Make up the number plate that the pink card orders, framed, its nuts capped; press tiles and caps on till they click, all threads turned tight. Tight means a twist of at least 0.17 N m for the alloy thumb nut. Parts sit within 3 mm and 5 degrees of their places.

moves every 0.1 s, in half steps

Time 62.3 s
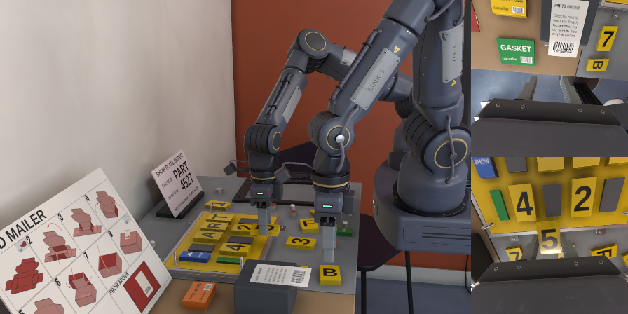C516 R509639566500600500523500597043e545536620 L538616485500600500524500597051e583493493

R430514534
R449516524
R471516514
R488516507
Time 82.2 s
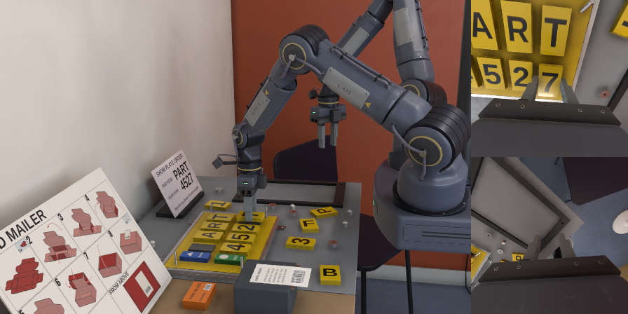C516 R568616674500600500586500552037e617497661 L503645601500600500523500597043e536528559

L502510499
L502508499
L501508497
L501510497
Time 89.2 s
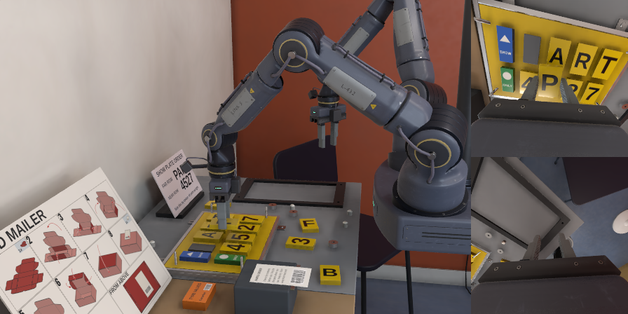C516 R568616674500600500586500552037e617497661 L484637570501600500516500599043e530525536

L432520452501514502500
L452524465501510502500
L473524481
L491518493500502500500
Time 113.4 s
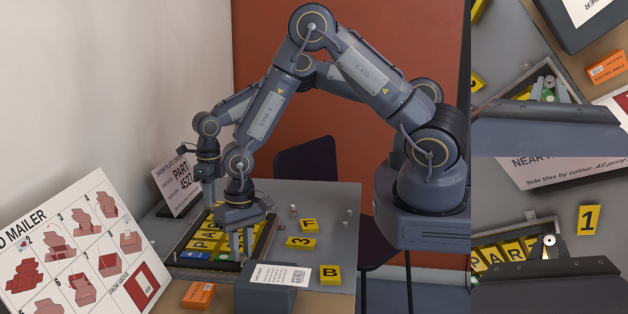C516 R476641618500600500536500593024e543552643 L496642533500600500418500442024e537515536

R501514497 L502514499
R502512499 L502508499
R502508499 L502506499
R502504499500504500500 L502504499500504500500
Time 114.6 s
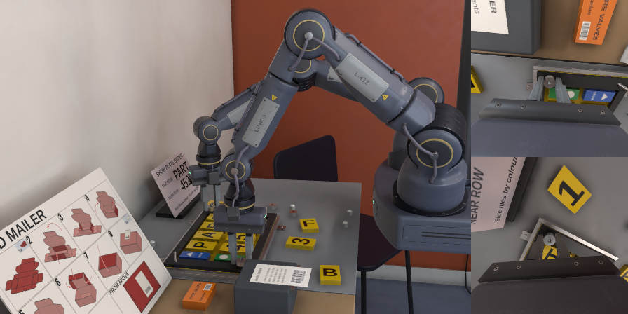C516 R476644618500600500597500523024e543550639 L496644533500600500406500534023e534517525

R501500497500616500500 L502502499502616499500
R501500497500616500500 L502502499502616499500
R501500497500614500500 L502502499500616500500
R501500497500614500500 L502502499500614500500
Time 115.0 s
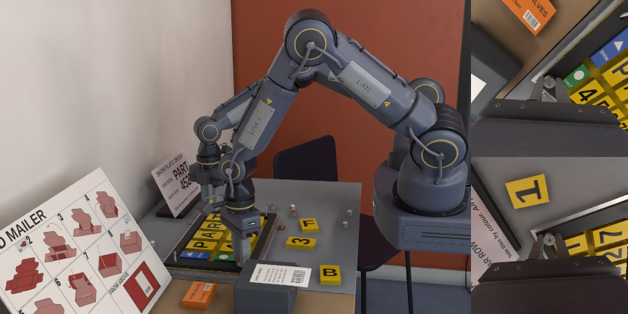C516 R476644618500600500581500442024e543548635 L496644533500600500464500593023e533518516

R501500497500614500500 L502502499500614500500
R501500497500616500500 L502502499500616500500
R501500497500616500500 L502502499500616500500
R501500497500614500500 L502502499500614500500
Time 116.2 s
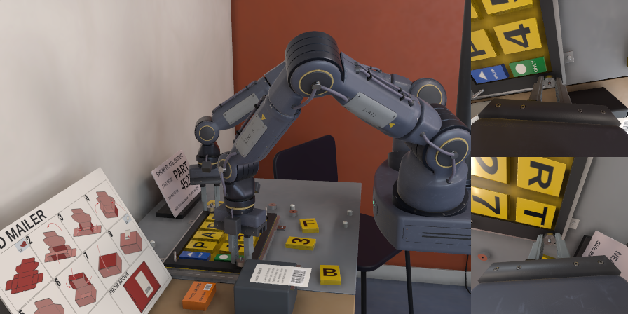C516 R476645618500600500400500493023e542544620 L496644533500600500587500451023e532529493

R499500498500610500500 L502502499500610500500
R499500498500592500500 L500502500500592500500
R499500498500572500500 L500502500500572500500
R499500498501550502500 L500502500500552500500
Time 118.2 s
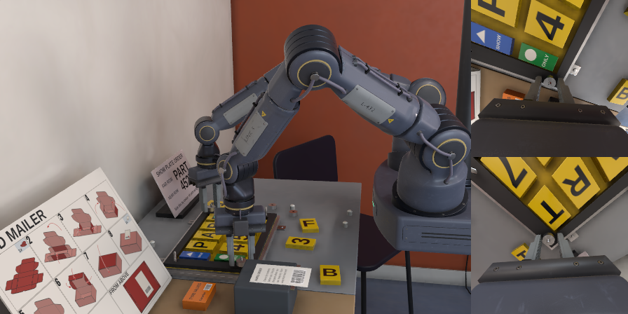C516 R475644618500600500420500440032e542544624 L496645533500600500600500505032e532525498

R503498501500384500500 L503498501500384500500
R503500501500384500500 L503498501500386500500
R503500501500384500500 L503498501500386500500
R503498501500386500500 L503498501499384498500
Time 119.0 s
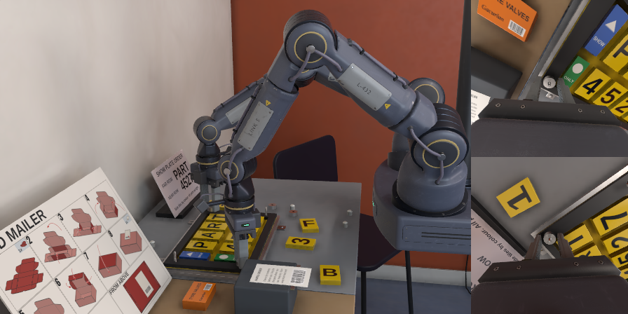C516 R475644618500600500578500438032e542547634 L496644533500600500468500595032e533518515

R502500499500382500500 L503500501500384500500
R503498501500384500500 L502498499500386500500
R503498501500384500500 L503498501500384500500
R503498501500386500500 L503498501500386500500
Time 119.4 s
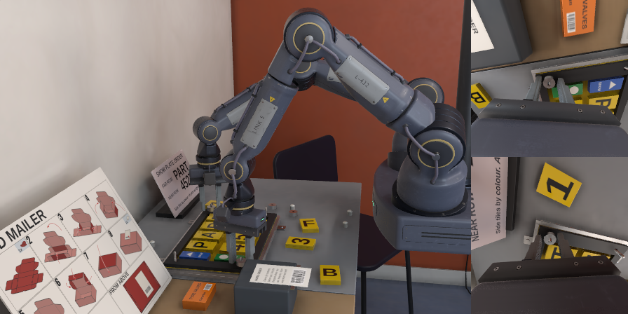C516 R475644618500600500598500519032e543550639 L496644533500600501407500537032e534517524

R502498499500382500500 L503498501500384500500
R502498499500388500500 L502498499500388500500e503504540
R502498499500410500500 L502500499500410500500
R502498499498432501468 L502500499498434501468
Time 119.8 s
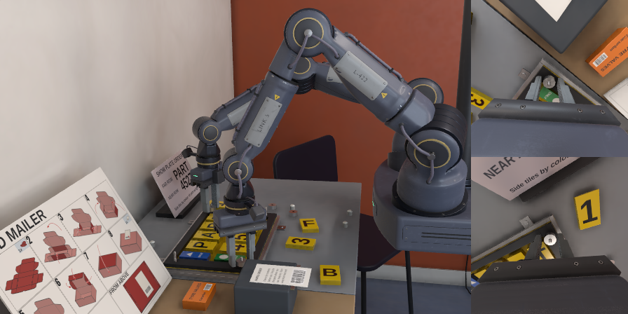C516 R475644618500600500560500580032e543553641 L496644533500600501406500466032e535517533

R503498501498460501500 L503498501498462501500
R503500501500478500500 L503498501500480500500
R502500499500494500500
R501500497500508500500 L502500499500508500500
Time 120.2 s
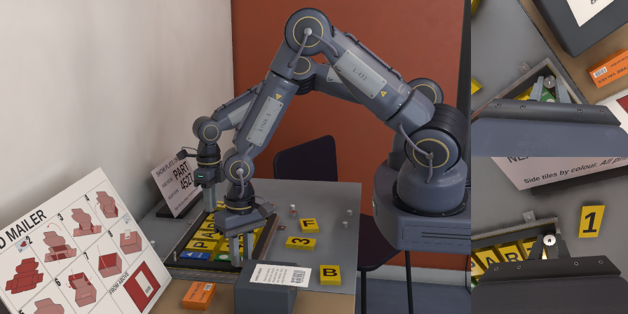C516 R476644618500600500537500593024e543553642 L496644533500600500418500443023e535517536

R501500497500526500500 L502500499500526500500
R501500497500544500500 L502500499500544500500
R501500497500574500500 L502500499500574500500
R501500497500600500500 L502500499500598500500
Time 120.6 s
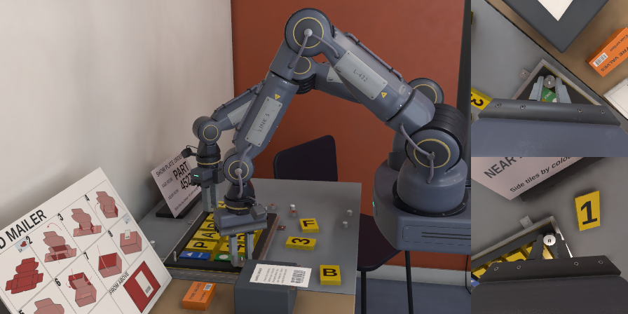C516 R476644618500600500565500576024e543552641 L496644533499600500403499474023e535517532

R501500497500612500500 L502500499500610500500e491504450
R501500497500616500500 L502500499502614499500
R501500497500616500500 L502500499502612499500
R501500497500614500500 L502500499500612500500
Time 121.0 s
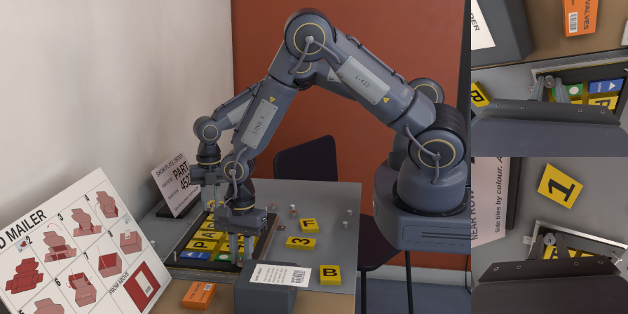C516 R476644618500600500600500502024e543549638 L496644533500600500416500554022e533517522

R501500497500616500500 L502500499500614500500
R501500497500614500500 L502500499500612500500
R501500497500616500500e496500484 L502500499500614500500
R499500498500616500500 L502500499500612500500
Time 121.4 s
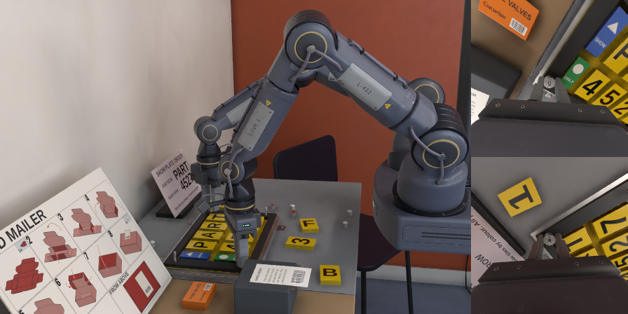C516 R476645618500600500568500426024e543547634 L496644533500600500486500599022e533519513

R499500498500616500500 L502500499500612500500
R499500498500616500500 L502500499500614500500
R499500498501616502500 L502500499500614500500
R499500498501614502500 L502500499500610500500
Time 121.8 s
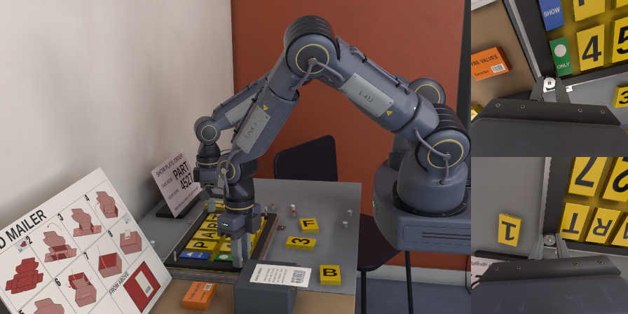C516 R476645618500600500489500401024e542546629 L496644533501600500565500576022e532522505

R499500498500614500500 L502502499500612500500
R499500498500614500500 L502502499500612500500
R499500498501618502500 L502502499500614500500e495524461
R499500498503618501500 L502502499500614500500
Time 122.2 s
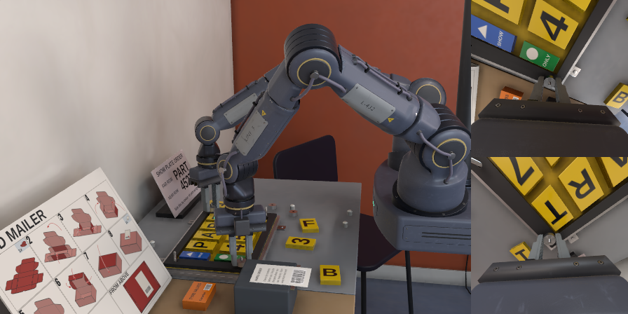C516 R476645618500600500418500443024e542544624 L496645533500600500600500501022e532526497

R500500500500614500500 L502502499500612500500
R500500500500614500500 L502502499500612500500
R500500500500614500500 L502502499500612500500
R500500500500612500500 L502502499500610500500
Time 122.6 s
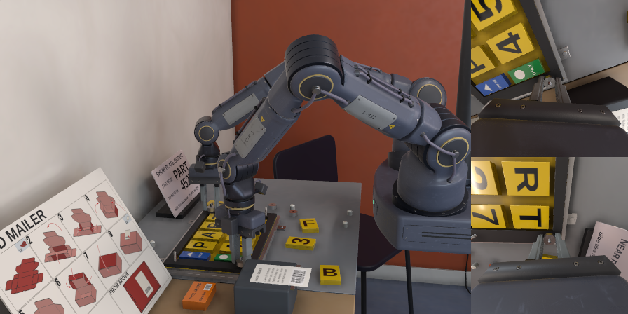C516 R476645618500600500403500524024e542544619 L496645533500600499568500426022e531530491

R502500499500596500500 L502502499500594500500
R502500499500574500500 L502500499500574500500
R502500499500552500500 L502500499500552500500
R502500499500534500500 L502500499500534500500e499514487
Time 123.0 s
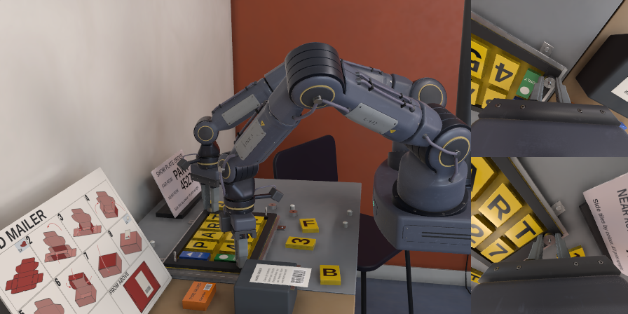C516 R476645618500600500431500573024e542544615 L496645533500600500517500401022e532533488

R502500499500518500500 L502500499500516500500
hold
L502500499500500500500
hold
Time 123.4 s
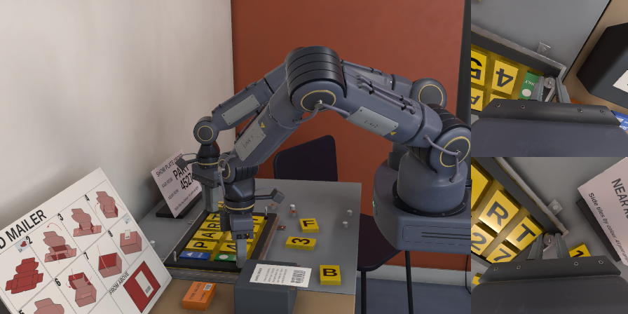C516 R476645618500600500438500578024e542544615 L496645533500600500509500400022e532534487

R502500499500498500510 L502500499500498500510
R502500499500496500508 L502500499500494500500
R502500499501490502500 L502500499500488500500
R502500499501474502500 L502500499500474500500
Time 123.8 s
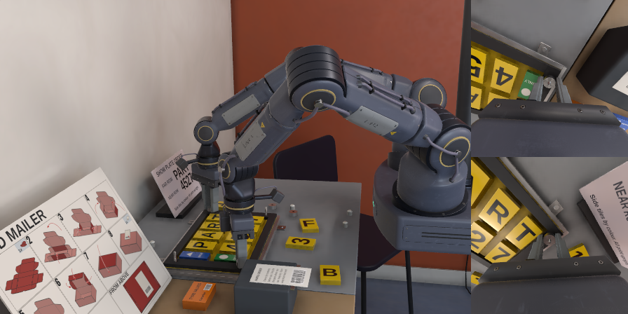C516 R476645618500600500435500576024e542544615 L496645533500600500512500401025e532534487

R502500499500456500500 L502500499500456500500
R503498501500426500500 L503498503500426500500
R503496503500398500500 L503498503500398500500
R503498501500386500500 L503496503500386500500
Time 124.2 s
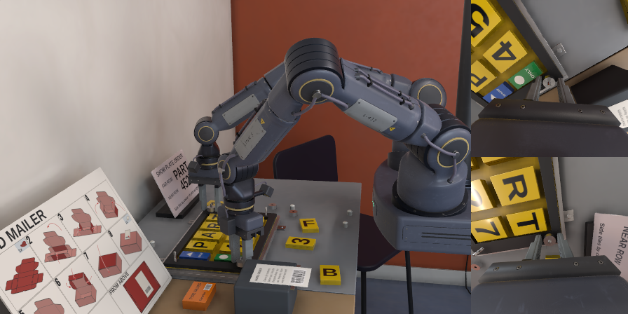C516 R476645618500600500403500523032e542544618 L496645533500600500568500427032e532531490

R501498502500386500500 L501496502500384500500
R501496502500382500500 L501498502500382500500
R503496503500386500500 L503498501500386500500
R503498501498384501500 L503498501500384500500e499486526
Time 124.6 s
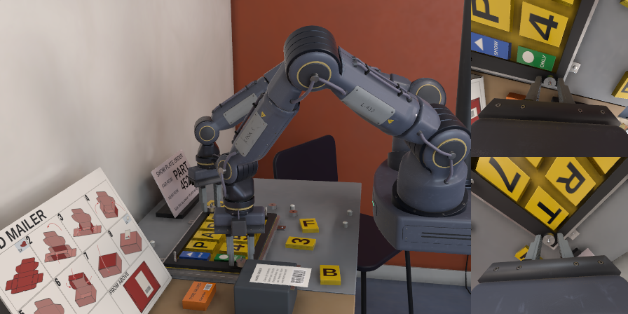C516 R475644618500600500419500441032e542544623 L496645533500600500600500505032e532526497

R503500501498386501500 L503498501500386500500
R503500501500382500500 L503498501500382500500
R503498501500382500500 L503498501500382500500
R502498499500384500500 L503498501500384500500
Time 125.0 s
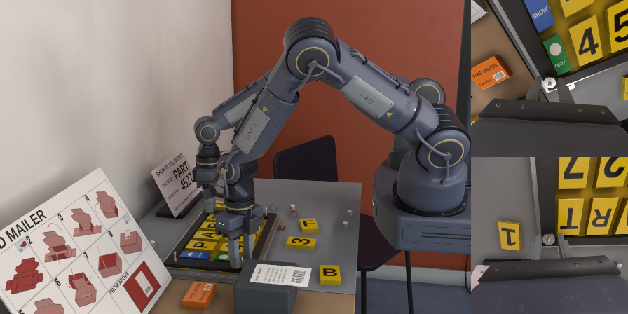C516 R475644618500600500493500400032e542545628 L496645533500600500561500580032e532522504

R503498501500384500500 L503498501500384500500
R503498501500384500500 L503498501500384500500
R503498501500384500500e500516528 L502498499500384500500
R502500499500384500500 L502498499499384498500
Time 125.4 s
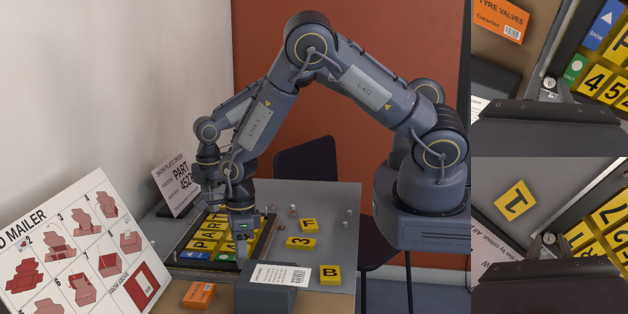C516 R475644618500600500564500423032e542547634 L496644533500600500488500599032e533519513

R503500501500386500500 L503500501500386500500
R502498499498382501500 L503500501500384500500e500496539
R503498501498384501500 L503498501500386500500
R504500499500384500500 L500498500500386500500
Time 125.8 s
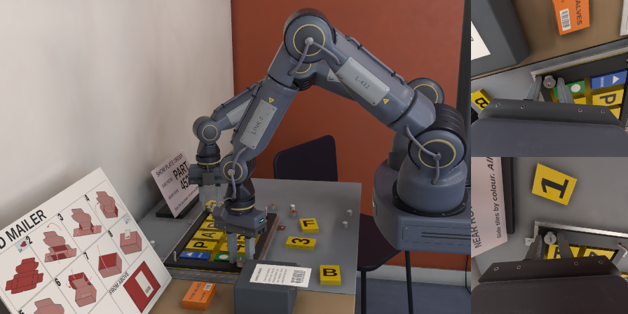C516 R475644618500600500600500509032e543550638 L496645533500600500412500547032e533517521

R504500500500386500500 L502498499500386500500
R502498499500384500500 L502498499500384500500
R501498502501390502500 L503498501500390500500
R503498501501410502500 L503498501500412500500
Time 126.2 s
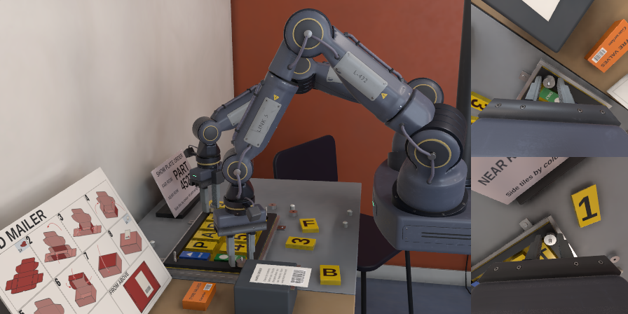C516 R475645618500600500560500580032e543552641 L496644533500600500406500466032e534517531

R502498499500434500468 L503500501500434500468e500504522
R502498499500460500500 L502500499500460500500
R502498499498478501500 L502498499500480500500
R503500501500496500500 L502498499
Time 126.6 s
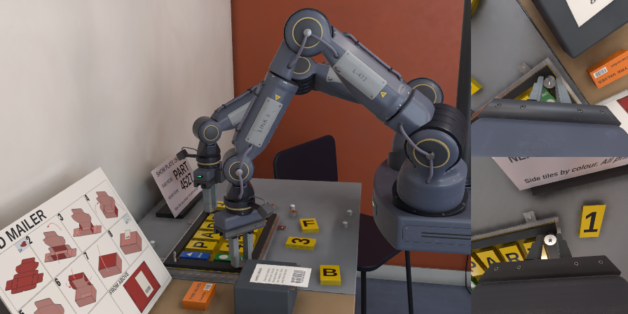C516 R476644618500600500537500593024e543553642 L496645533500600500418500443024e535517534

R503500501500508500500 L502500499498508501500
R501500497500524500500 L502500499500526500500
R501500497500544500500 L502500499500544500500
R501500497500574500500 L502500499500574500500
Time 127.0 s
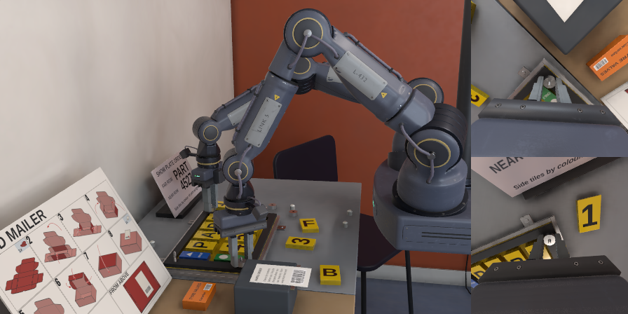C516 R476645618500600500553500585022e543553641 L496645533500600500409500458024e534517533

R501500497500600500500 L503500501500600500500
R501500497500614500500 L503500501500612500500
R501500497500614500500 L503500501500612500500
R501500497501616502500 L503500501500614500500
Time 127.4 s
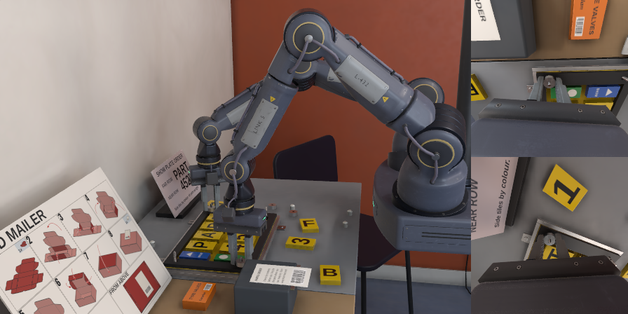C516 R476645618500600500599500513022e543550638 L496645533500600500410500545024e534517525

R501500497501616502500e499496486 L503500501500614500500e493508449
R500500496500616500500 L503500501502614499500
R500500496498614501500 L503500501502612499500
R500500496501612502500 L503500501500610500500
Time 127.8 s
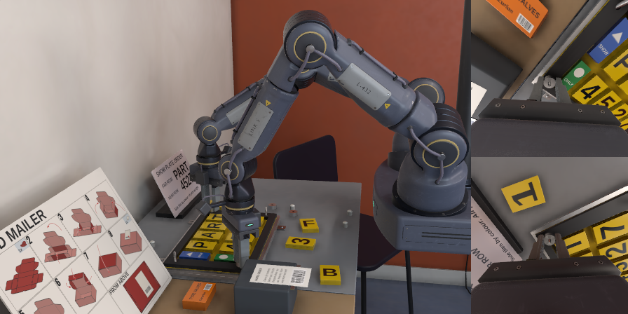C516 R476645618500600500575500434022e542548635 L496645533500600500475500597024e533519515

R499500496501616502500 L503500501500614500500
R499500498499616503500 L502500499502612499500
R499500498499616503500 L502500499500614500500
R499500498501616502500 L502500499500614500500
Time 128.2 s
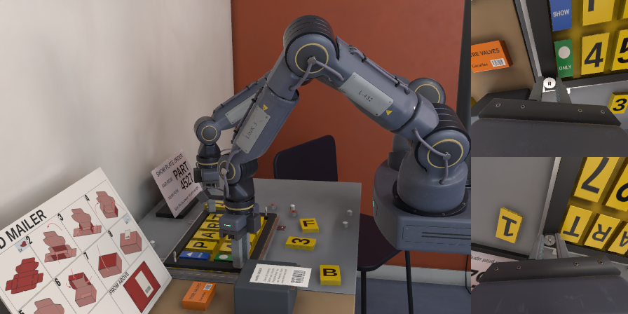C516 R476645618500600500500500400022e542546631 L496645533500600500556500583024e532521506

R499500498501616502500 L502500499500614500500
R499500498501616502500 L502500499500614500500
R499500498501616502500 L502500499500614500500
R499500498501616502500 L502500499500614500500
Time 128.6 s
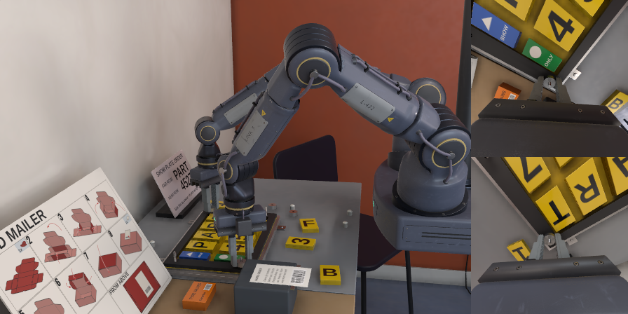C516 R476645618500600500424500435022e542545625 L496645533500600500599500512024e532525499

R500500500500614500500 L502500499500614500500
R500500500500614500500 L502500499500612500500e498526467
R500500500500614500500 L502500499500612500500
R500500500502614499500 L502500499500612500500
